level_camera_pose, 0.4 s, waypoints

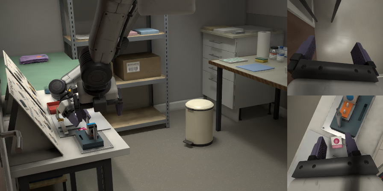R -276 542 1420, 60 65 -46, -61 0 -80, 50. L -132 327 924, -8 83 55, 97 -5 22, 94. Base. Camera 601, -1 30 95, 100 4 0
R431636605560565454439500420050 L467582481492583555597495522094 B500500500

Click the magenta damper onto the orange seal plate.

R432643605558568454439499421050
